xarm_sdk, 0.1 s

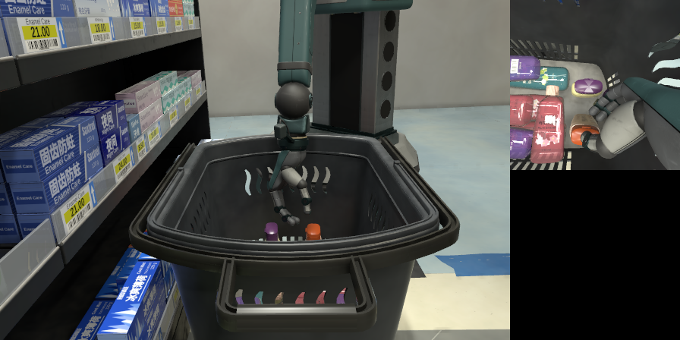R 525 323 257, 5 67 -74, 17 -74 -65, 30, tips 14 31 122, 21 76 125, 4 76 125. Camera 1119 862 648, -62 -71 -34, -74 67 -5
arm.set_servo_cartesian([525.3, 322.6, 256.6, -138.7, -8.7, 5.8])
arm.set_gripper_position(264)
arm.move_thumb(14.2, 31.3, 121.7)
arm.move_index(20.9, 75.9, 125.3)
arm.move_middle(4.0, 76.3, 125.3)

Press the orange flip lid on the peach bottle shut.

arm.set_servo_cartesian([530.4, 319.9, 307.3, -138.7, -8.6, 6.3])
arm.set_gripper_position(465)
arm.move_thumb(15.2, 9.9, 124.5)
arm.move_index(20.9, 83.7, 125.3)
arm.move_middle(4.0, 84.1, 125.4)
